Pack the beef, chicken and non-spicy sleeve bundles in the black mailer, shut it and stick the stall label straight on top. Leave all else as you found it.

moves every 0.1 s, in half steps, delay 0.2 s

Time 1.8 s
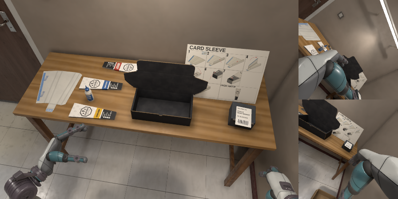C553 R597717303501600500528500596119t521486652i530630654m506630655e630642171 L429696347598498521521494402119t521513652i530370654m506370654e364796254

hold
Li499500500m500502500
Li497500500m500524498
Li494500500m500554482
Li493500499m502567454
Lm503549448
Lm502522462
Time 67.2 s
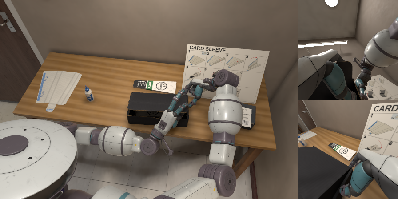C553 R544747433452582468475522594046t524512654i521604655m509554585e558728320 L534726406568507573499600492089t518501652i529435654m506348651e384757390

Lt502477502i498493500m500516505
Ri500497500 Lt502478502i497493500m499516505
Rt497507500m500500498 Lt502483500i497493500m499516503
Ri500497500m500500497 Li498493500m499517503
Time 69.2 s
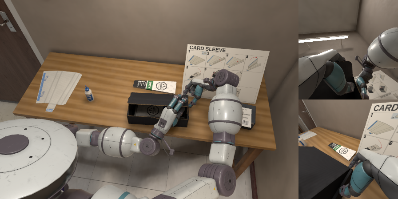C553 R544747434452582467475523594048t525511654i521604655m509554590e558728320 L533723406564519574498597477044t521474653i530410655m506410655e386759387

L502466506468500503500e528496497
L500466508468500503500e530496495
Rt501502500 L500464510468498503500e534494497
L502466514468498503500
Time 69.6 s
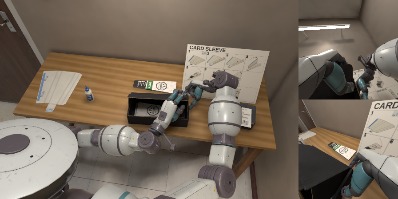C553 R544750433452582469475521594048t519511653i521604655m509554593e558730318 L533717407564537568496589455044t521474653i530410655m506410655e391760385

Rt502502499 L502468514472500503500
L502474512478500503500
Rt502501500 L500482508484500503500
Rt502501500 L500490504
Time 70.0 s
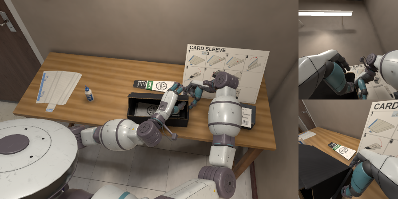C553 R544749433452582469475521595047t519512653i521604655m509554593e558730318 L533710409563552558495577436044t521474653i530410655m506410655e398758385

R500500500t503500500
hold
hold
hold
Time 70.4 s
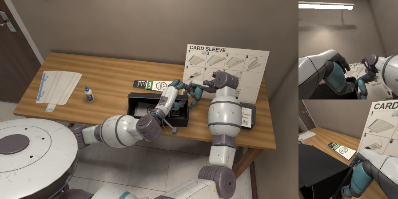C553 R544750433452582469475521595046t520513653i521604655m509554593e558730318 L533708410562557554493572431044t521474653i530410655m506410655e401757385

Rt502500501
hold
L498500498
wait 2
R500498500t501499500
R500488502
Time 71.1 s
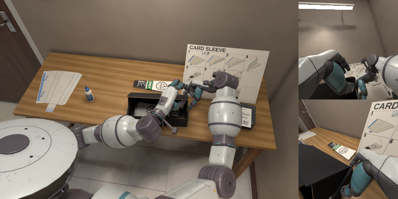C553 R544750433452582469475521595047t522512653i521604655m509554593e558730318 L532708410562557554494572431044t521474653i530410655m506410655e401757385

R502478506
R500474506500496500500
R496476506500494500500
R486486506500490500500t499500500
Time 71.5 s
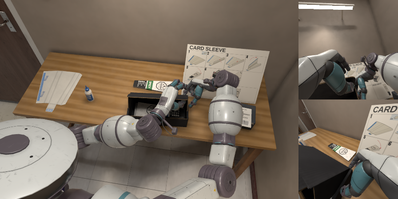C553 R544747434452582469475521595047t522511653i521604655m509554593e558729319 L533708410562557554494572431044t521474653i530410655m506410655e401757385

R478496505500488500500 L498500498502500500500
R476500503500490500500
R482500501500494500500 L496500498504500498500
R490504500 L496500496e492498506
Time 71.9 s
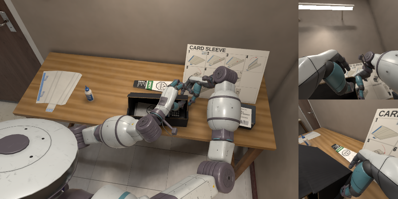C553 R541744435454582466468521593047t522511653i521604655m509554593e557727322 L532708410562557554494573432044t521474653i530410655m506410655e400757385

R496508500 L496500496504500500500
R500512498t501501500 L496498496504500500500
R500516498
R500516496 L498500498502502500500
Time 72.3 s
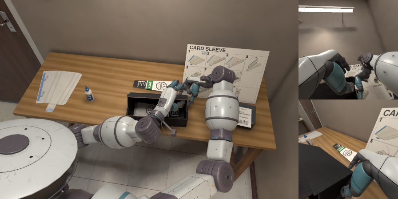C553 R539745435455582465467521592048t521511653i521604655m509554593e556728323 L532708409562555556494574434044t521474653i530410655m506410655e399757386

R498518496
R496518498
Rt498501500
Rt497502500
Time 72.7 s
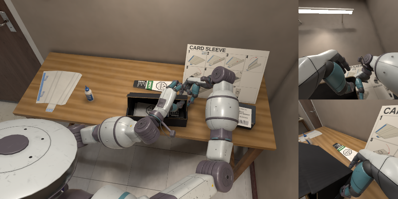C553 R540746434455582464466522592048t523511653i521604655m509554593e556728323 L531708409563554556494575435044t521474653i530410655m506410655e398757386

Rt497503500
Lt501492501i500508500m500508500
Rt496504500 Lt501483500i501512499m500513498
Lt503474496i501517496m500517494
Lt504472493i501517495m501516493
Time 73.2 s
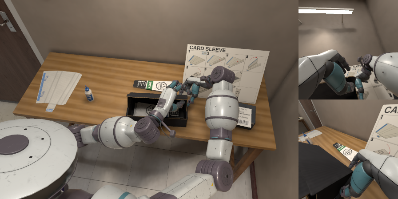C553 R539746435456582463466523591049t523510653i521604655m509554593e556727324 L531708409563554556494575435041t521473653i530411655m506412655e398757386

Rt496504500 Lt505473492i500517494m501516492
Lt504477492i499516493m501515491
Rt495505500 L500500500t504474489i499516493m500515491
Lt504470484
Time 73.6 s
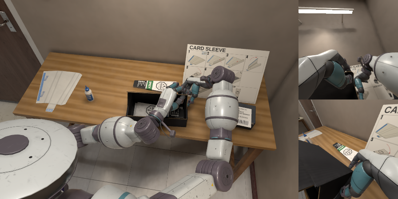C553 R539746435456582463466523591049t523510653i521604655m509554593e556727324 L531708409563554556494575434000t525448650i531429651m507430649e398757386

Lt504469482m501514491
hold
Rt495506500
Li498516492
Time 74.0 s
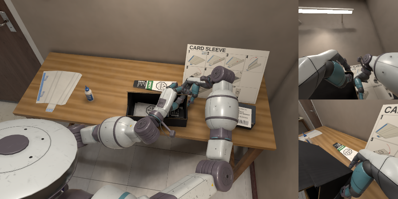C553 R539746435456582463466523591048t522511653i521604655m509554593e556727324 L531708408563554556493575435000t525446650i532429651m504431648e398757386

Rt494506500
Rt494507500 L500500500502498500500
L498502500508498498500
L494504498514500496500
Rt494507500 L494506496524500497500
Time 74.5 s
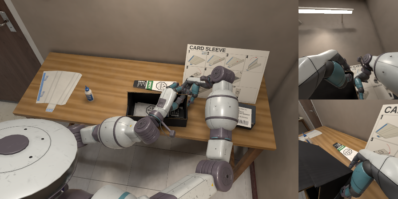C553 R539746435456582463466523591048t522511653i521604655m509554593e556727324 L531708409563554556493576435000t525446650i531428651m506430648e398757386

L494508496530498497500e470500509
L498508496534498495500e470498511
L498510496536500495500e468498511
Rt493508500 L498512496538500495500e470498511
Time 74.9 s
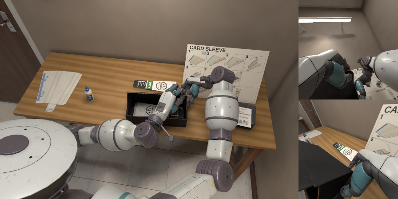C553 R539746434455582463467523591048t522511653i521604655m509554593e556728324 L530709408563544564495585447000t526446649i531427651m506431648e393757387

L498512496538500495500
L498512496538500495500
Rt493508499 L498514496538500495500
L498514496536500495500e481488515
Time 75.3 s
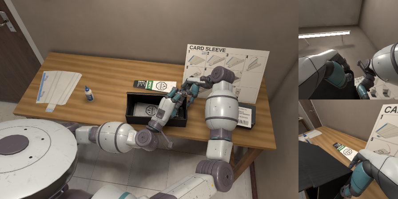C553 R539746434455582463467523591048t522511654i521604655m509554593e556728324 L530710407564524573497596471000t526445649i531426652m507431648e387757389

L500514498532500495500e485484518
Rt493508499 L500512500526500497500
L500508502518500499500
L500504502510500498500
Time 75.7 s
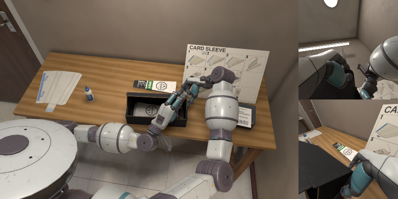C553 R539746434455582463467523591048t522511653i521604655m509554593e556728324 L530712406564504576499600495000t527445649i531424652m507431648e384755392

Rt494508499
hold
hold
L498506500508500498500
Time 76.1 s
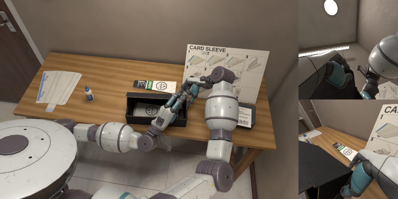C553 R539746434455582463467523591048t522511653i521604655m509554593e556728324 L530712406564499576499600502000t527444649i531424652m507431648e383754393

L498510498514500496500
Rt495508500 L498514500518500497500
L498516502520500497500
Rt495508500 L498518502516500497500
L498518502510500498500
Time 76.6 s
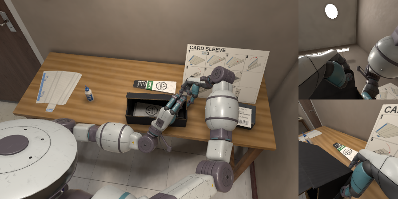C553 R539746434455582463467523592047t522511653i521604655m509554593e556728323 L530714405565493576500600509000t527444649i531424652m507431648e382753393

L498520504504500498500
L498520506500500498500
Rt496507500 L500516506
hold
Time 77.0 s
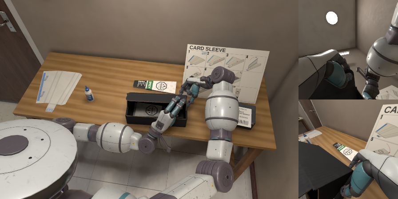C553 R539746434455582464467523592047t522512653i521604655m509554593e556728323 L530716404565487575501599516000t527444648i531424652m507431648e382753394

hold
L500512514
Ri501498500 L499516520502500500500
Rt496506500 L499518522
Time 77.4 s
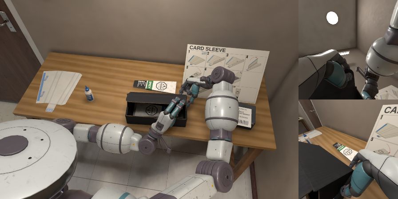C553 R539746434455582464467522592047t522512653i521605655m509554593e556728323 L529717404565487575501599516000t527443648i531424652m507430648e382754393

L499520524
Ri501495500 L501524522496498500500
Rt497506500i502494500 L501524522494498500500
Rt497504500i502492500 L503522520494500502500
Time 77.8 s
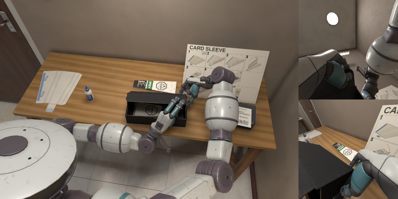C553 R539746434455582464467522592048t523513653i521608654m509554593e556728323 L529718405565486575502599517000t528442648i531423653m507429648e381753394

Ri502491500
Ri502490500
Rt497503500i502489500
Rt497503500i502489501
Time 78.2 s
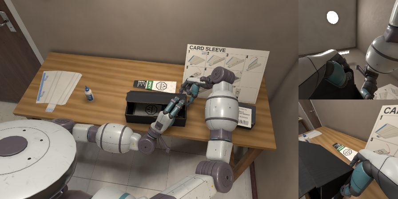C553 R539746434455582464467522592048t523514653i521609654m509554593e556728323 L529719405565488575501599515000t528440647i531423653m507428648e381754393

Rt497503500i502488501 L505522522494498500500
Ri502487501 L505526526492500502500
Rt497502500 L505530528492500502500
Ri502486500 L507530530492500502500e500498504
